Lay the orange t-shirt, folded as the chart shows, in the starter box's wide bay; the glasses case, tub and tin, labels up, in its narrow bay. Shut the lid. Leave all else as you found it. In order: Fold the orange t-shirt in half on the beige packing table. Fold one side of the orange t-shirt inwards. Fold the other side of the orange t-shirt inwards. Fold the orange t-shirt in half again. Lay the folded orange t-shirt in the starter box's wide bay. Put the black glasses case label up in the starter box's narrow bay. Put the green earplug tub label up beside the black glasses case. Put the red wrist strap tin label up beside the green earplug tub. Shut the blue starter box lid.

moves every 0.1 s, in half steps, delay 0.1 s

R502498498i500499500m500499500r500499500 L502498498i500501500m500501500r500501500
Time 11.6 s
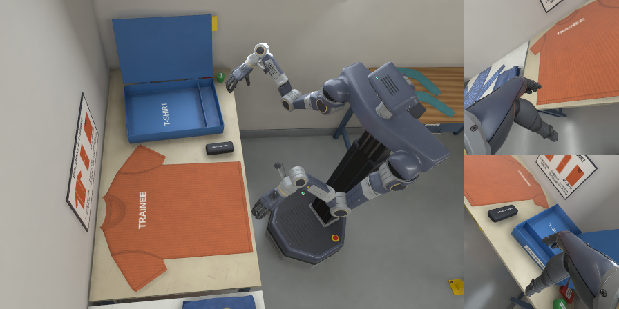C558 R541867585500600500413500450096t515488623i521606624m504606625r487607622l472604602e610856559 L570876417500600500587500550096t515512623i521394624m504394625r487393622l472396602e656870420

R501498492 L505500505
R497498479500498500500t500501500i500498501 L512500516500502500500t500499500i500502501
R493500461500494500500t500503501i500498501m500499500r500498500l500498501 L518502529500504500500t500497501i500502501m500501500r500502500l500502501
R489500444500492500500t500510503i500494502m500496500r500497500l500497502 L525504540500506500500t500490503i500506502m500504500r500504500l500503502
R484500433500492500500t500503501i500498501r500497500 L530506548500506500500t500497501i500502501r500503500
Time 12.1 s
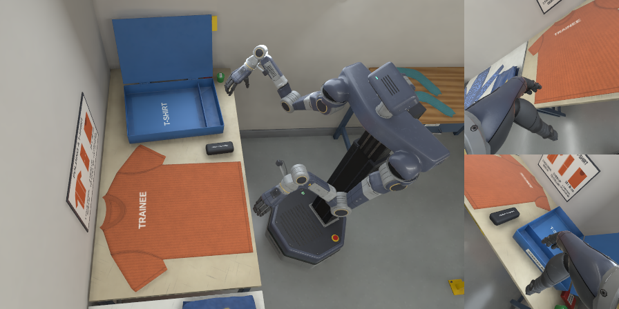C558 R540867580500600500415500448096t515490624i521603625m504605625r488604622l472603603e609857557 L573876421500600500588500548096t515510624i521397625m504395625r488395622l472397603e658871421

R483500427500492500500t500501500i500501500m500499500r500499500l500501499 L531506553500506500500t500499500i500499500m500501500r500501500l500499499
R482500423500492502500t500499500i500502500m500500501r500497500l500498501 L533506555500508500500t500501500i500498500m500501500r500502500l500502501
R482500423500490502500t500506501i500498500m500498500r500496500l500497502 L535506557500508500500t500494501i500503500m500502500r500504500l500503502
R482500423500490500500t500503500m500496500l500498501 L535506557500508500500t500497500i500503500m500504500l500502501
R482500423500492500500t500502499r500497500l500499501 L533506557502508500500t500498499m500505500r500503500l500501501
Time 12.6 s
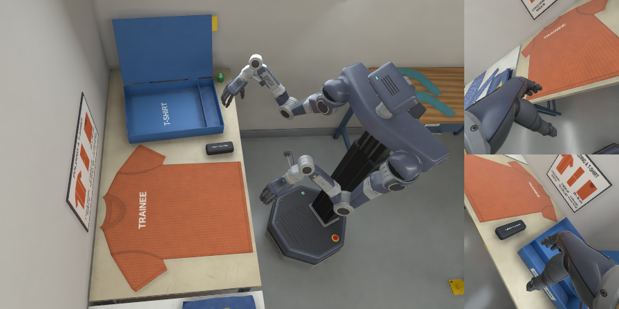C558 R534867560500600500419500441088t515496625i521598626m504601626r488599622l472599605e607861550 L581878436500600500591500542088t515504625i521402627m504399625r488400622l472401605e663873423

R482500423498492500500t500501499m500495500r500497500l500498501 L533508557502508500500t500499499m500505500r500503500l500502501
R482500423498490500500t500502500i500503498m500495500r500497500 L533506557500508500500i500497498m500504500r500503500
R482500425500490500500t500503500i500498498m500495500r500497500l500498501 L533506557500506500500t500497500i500499499m500501500r500503500l500501501
R482500425500492502500t500507501i500505499m500499500r500499500l500499500 L533506557500506500500t500488501i500498499m500503500l500501501
R482500423500492502500t500516501i500500499m500498500r500499500 L533506555500508500500t500496500i500494498m500504500r500504500l500503501
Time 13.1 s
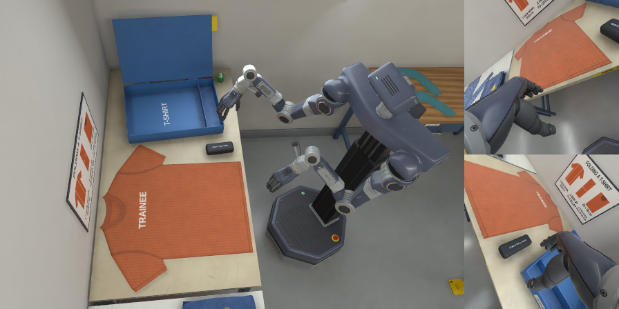C558 R529868539500600500425500434079t515500625i521594627m504594625r488595622l472596607e604863544 L589880452500600500593500536080t515500624i521407628m504405625r488405622l472404607e667874425

R484500423500490500500t500502500i500499499m500496500r500496500l500497501 L533506555500508500500i500500498m500504500r500504500
R482500423500490500500t500499499i500492499m500495500r500495500l500498501 L533506557500508500500t500501499m500504500r500504500l500503501
R482500425500492500500t500500499i500501500m500498500r500497500l499501500e483496488 L535506557500508500500t500499500i500504498m500503500r500503500
R482500423500492502500t501514500i500497501m500496500r500497500l499501500 L535506557500508500500t500499500i500503499m500501500
R482500423498490502500t500501500i500498500m500496500r500496500l500498500 L533506557500508500500t500490500i501500500m500503500r500503500l500499500
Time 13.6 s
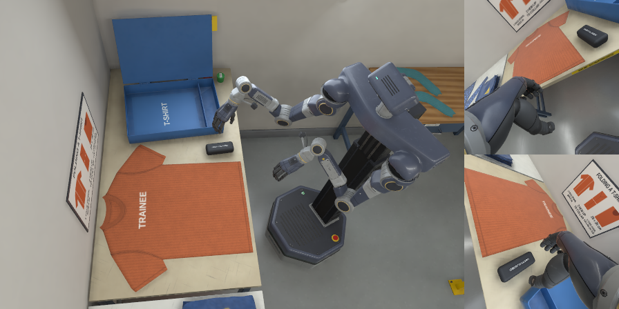C558 R523868518500600501430501428070t515507625i521594626m504590625r488591622l472591608e600863539 L598882468500600499596501529071t515495624i521409626m504411625r488410621l473412609e668874428

R482500423498490500500t500499500i500493499m500495500r500495500l500496501 L533506557502508500500t500496500i500502500m500504500r500504500l500501500
R482500425500492500500i500494499r500496500l500496500 L533506555502506498500t500497500i500504500m500505500r500504500l500502500
R482500425500492502500t500503500i500503500m500499500l500498500 L533506555500506498500t500499500i500503500m500504500r500504500l500503500
R484500423500490502500t500513498i500500501m500497499r500498500l500498500 L533506557500508500500i500504500m500503500r500504500l499502500
R483500427500490502500t500502500i500497500m500496500r500496500l500497500 L533506555500508500500t500497500i500504500m500503500l499502500
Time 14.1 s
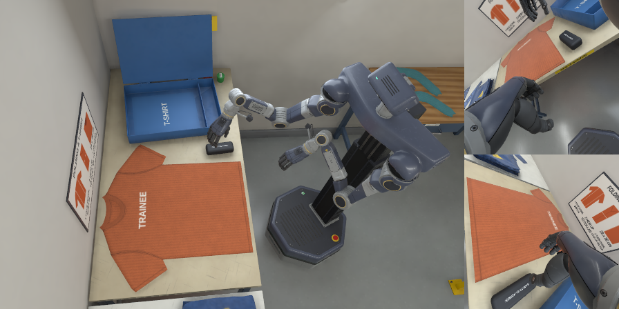C558 R517869497500600500437500422061t515511625i521589626m504585625r488585622l472586609e594861533 L606884483500600500597500523061t515490624i521413626m504416625r488416621l473414610e667874431

R485500431500492500500t500499500i500492499m500496500 L532504551500508500500m500503500r500503500l500502500
R487500444500494500500i500494499l500498500 L525504542i500504500
R491498459500496502500t500504500i500504500 L518504529502504500500t500498500i500501500m500501500
R497498475t500509499i500502500m500498500 L512500518t500492500i500503500m500502500
Rt500499500i500497500m500499500 L507498507t500498500i500501500m500501500
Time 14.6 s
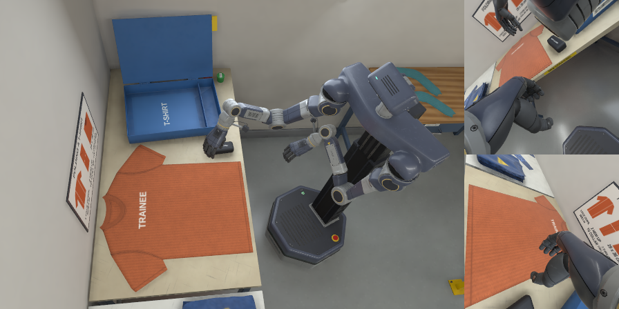C558 R514869482500600500442500418052t515516624i521585626m504581625r488581622l472583609e588858528 L612886494500600500598500517053t515487624i521418626m504419625r488419621l473417610e665872436

R503498496 Lt500502500i500502500
Rm500501500 Lm500499500
hold
Lt500501500
hold
R506496501 L504498499
hold
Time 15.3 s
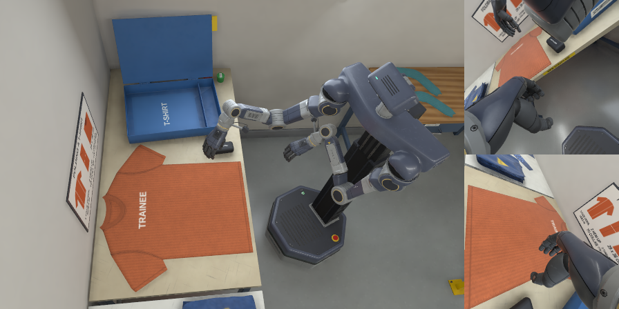C558 R513869481500600500442500419052t515514624i521580626m504580625r488581622l472583609e587858527 L612885495500600500598500517052t515487624i521420626m504419625r488419621l473417610e665872436

hold
hold
R502498498 B500501499
B502505490
B506513475
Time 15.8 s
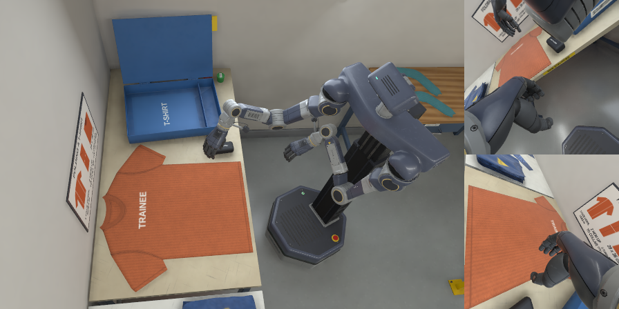C558 R514869482500600500442500419052t515514624i521580626m504580625r488581622l472583609e588858527 L612885495500600500599500517052t515487624i521420626m504419625r488419621l473417610e665872436

B511521460
R503496494500498500500 B514528447
B517533438
B518536432
L502500500 B519536431
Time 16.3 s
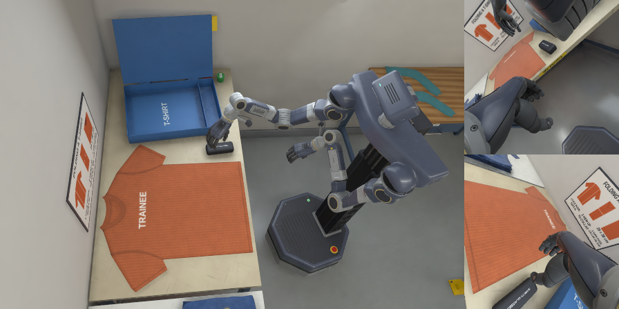C558 R517869496500600500429500430052t515514624i521580626m504580625r488581622l472583609e597857528 L617885491500600500600500499052t515487624i521420626m504419625r488419621l473417610e659873425

B517533435
R502500500 B515529444
B512523455
B508516469
B503508486
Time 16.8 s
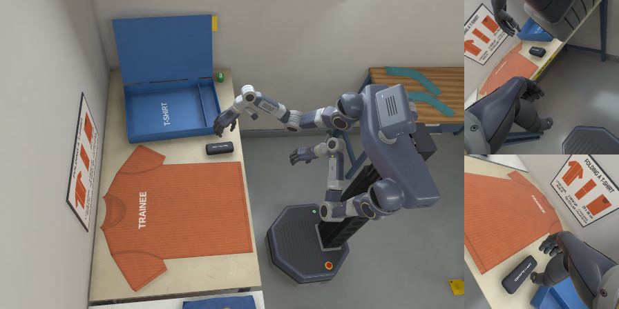C558 R525869512500600500415500447052t515514624i521580626m504580625r488581622l472583609e610858526 L621885486500600500597500478052t515487624i521420626m504419625r488419621l473417610e648872413

hold
hold
hold
hold
hold
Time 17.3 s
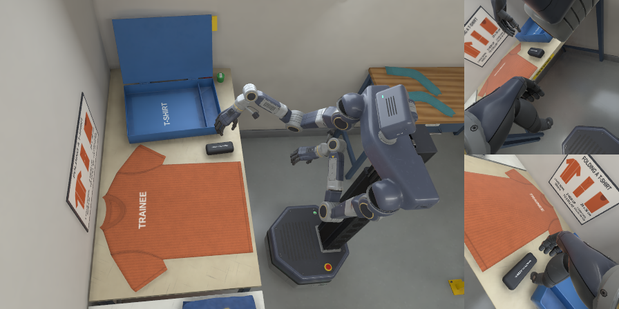C558 R526869514500600500415500448052t515514624i521580626m504580625r488581622l472583609e612858526 L622885487500600500597500476052t515487624i521420626m504419625r488419621l473417610e646872411

hold
hold
hold
R504502497500502500500 L496500487
R505506493 L485502474500498500500
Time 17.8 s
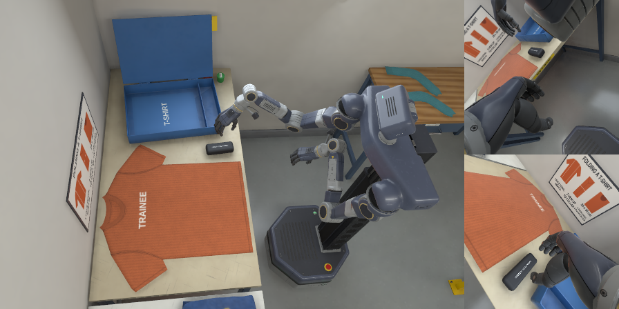C558 R526869513500600500415500448052t515514624i521580626m504580625r488581622l472583609e612858526 L621885486500600500597500476052t515487624i521420626m504419625r488419621l473417610e646872411

R506510489500504500500 L473506458500496500500
R508514487500506500500 L467508445500494500500
R510516485500508500500 L462508437500494500500
R510516485500508500500 L458508434500494500500
R510520485500508500500 L456510434500492500500
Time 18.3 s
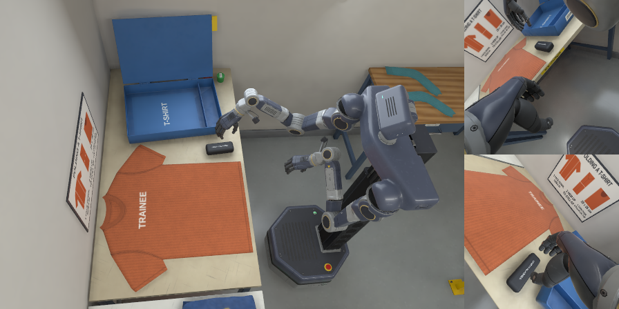C558 R527873510500600500412500453052t515514624i521580626m504580625r488581622l472583609e614860524 L613887473500600500598500480052t515487624i521420626m504419625r488419621l473417610e650875402

R510520485502508500500 L456510434500492502500
R510520487502508500500 L456510432500494502500
R510516485500506502500 L458510432500494500500
R510518485500508500500 L458510434500494500500
R510520485500508500500 L456508434500494502500
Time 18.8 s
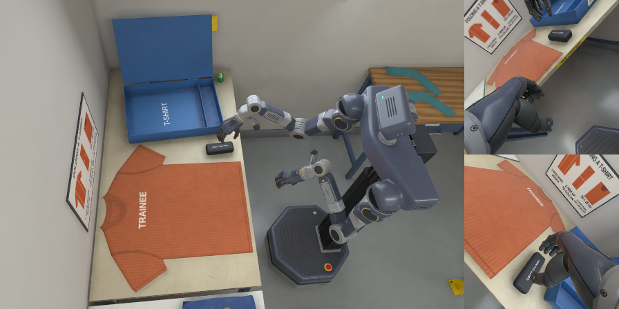C558 R529878507500600500409500459052t515514624i521580626m504580625r488581622l472583609e618865520 L600890455501600500599499487052t515487624i521420626m504419625r488419621l473417610e658877391

R508518485500508500500 L456508432500492502500
R510518485500508500500 L458510432500492500500
R510518485500508500500 L458510434500494500500
R510518485500506500500 L456508434500494502500
R510518485500506500500 L456508432500492502500
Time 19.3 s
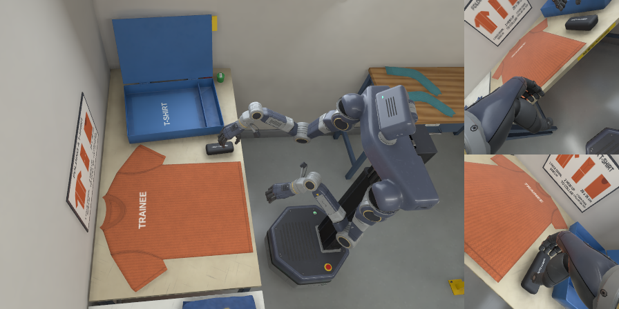C558 R531884503500600500406500466052t515514624i521580626m504580625r488581622l472583609e623868517 L588893437500600500600500493052t515487624i521420626m504419625r488419621l473417610e665878387

R508520487500508500500 L458510432500492500500
R508520487500508500500 L458510434500494500500
R510518487500508500500 L456508434500494502500
R510518485500508500500 L456508434498494502500
R510518485502508500500 L458510434500494500500
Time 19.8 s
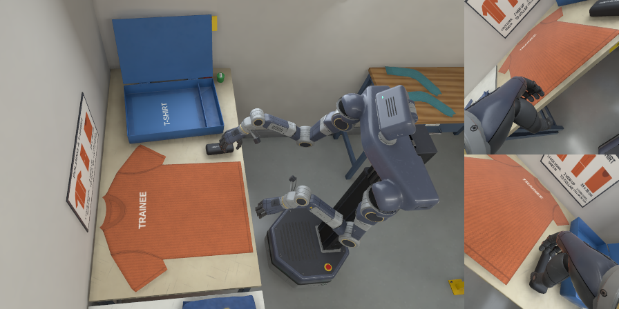C558 R533890500500600500404500473052t515514624i521580626m504580625r488581622l472583609e627871513 L576896419500600500600500499052t515487624i521420626m504419625r488419621l473417610e667877388

R510520485502508500500 L456508434500494500500
R508518487500508502500 L456508432500492502500
R510518487500508500500 L458510434500492502500
R510518487500508500500 L458510434500494500500
R510520485500508500500 L456508434500494500500
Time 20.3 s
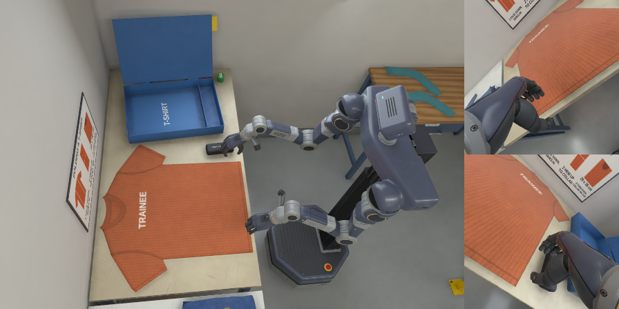C558 R535895497500600500402500481052t515514624i521580626m504580625r488581622l472583609e631873509 L564899401500600500600500505052t515487624i521420626m504419625r488419621l473417610e662878390

R510520485500506500500 L456508434500492502500
R508518487500506500500 L460508438498494502500
R508516489500506500500 L465506443498494500500
R507512491500506500500 L473504456
R507508495 L482504469500496502500
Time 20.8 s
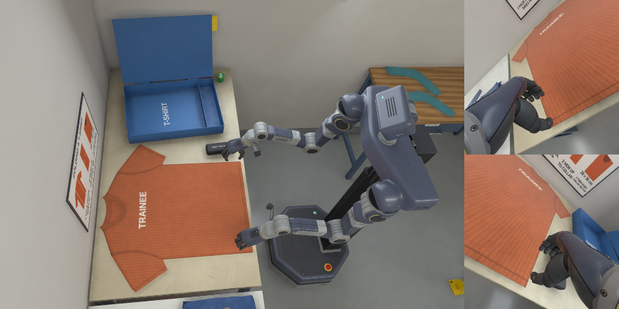C558 R537900493500600500401500487052t515514624i521580626m504580625r488581622l472583609e635875506 L553901384501600500599499511052t515487624i521420626m504419625r488419621l473417610e652877391

R504502497500502500500 L492502485
hold
hold
R502500500
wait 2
R502500500
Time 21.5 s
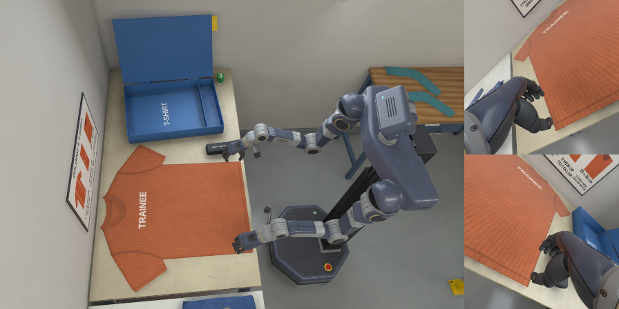C558 R537901493500600500401500488052t515514624i521580626m504580625r488581622l472583609e636875506 L551901381500600500599500512052t515487624i521420626m504419625r488419621l473417610e650876391

R502500502 L502498502
hold
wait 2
R504518501 L502518500
R506536503 L502538500
R506544503 L504544501
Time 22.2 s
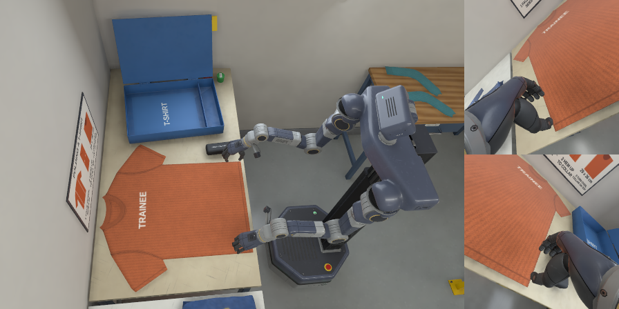C558 R537903493500600500401500488052t515514624i521580626m504580625r488581622l472583609e637875505 L550903381500600500599500512052t515487624i521420626m504419625r488419621l473417610e650876391

R504540503 L504540501
R502532500 L502534500
R502524500 L502526500
R502518500 L502518500
R502514500 L502512500
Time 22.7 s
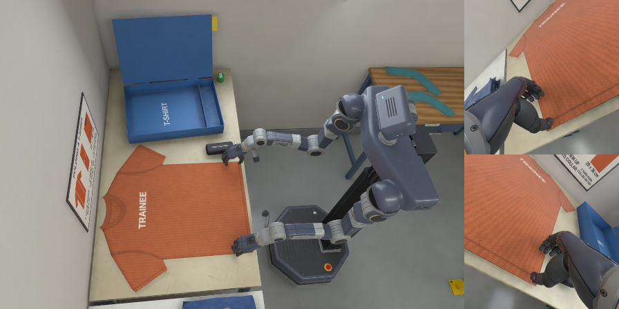C558 R538913493500600500401500488052t515514624i521580626m504580625r488581622l472583609e640876504 L551913382500600500599500512052t515487624i521420626m504419625r488419621l473417610e653877391

R502508498 L502508500
R502506498 L502506500
L502504500
hold
hold
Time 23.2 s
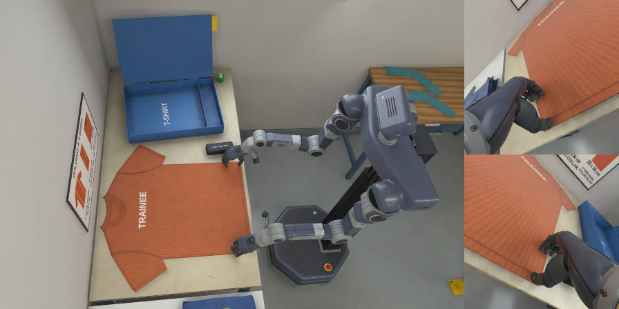C558 R538915493500600500401500488052t515513624i521580626m504580625r488581622l472583609e640876503 L551915382500600500599500512052t515487624i521420626m504419625r488419621l473417610e653877391

R502504500 L502504500
R502506500i501501500 L502506500
R502506500500500500500
Li501500499
hold
Lm499500500
Ri500500499r500496500l500497500 Lt500499500r500503500l500503500
Rt500507500i500497500m500498500r500493500l500494500 Lt500493500i499503501m500502500r500506500l500506500
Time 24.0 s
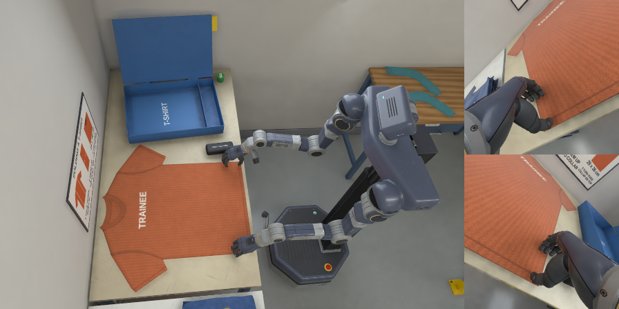C558 R538915493500600500401500488052t515513624i521580625m504580625r488581622l472583609e640876503 L551916382500600500599501512052t515487624i522420625m504420625r488419621l473417610e653877391

R502504498t501514498i500493499m500496499 L502504498t501485498i499507500m500504499
Rt501524496i499488499m500494499 Lt502475495i499513499m500507499
Rt502527493i499485497m500492498r500497500l500496500 Lt503473493i500516497m500509498r500504500l500504500
Rt501515497i500490499m500493500r500495500l500495500 Lt501486497i500511499m500507500r500505500l500506500
Rt500502500m500495500r500493500l500493500 Lt500499501i500505500m500505500r500507500l500508500
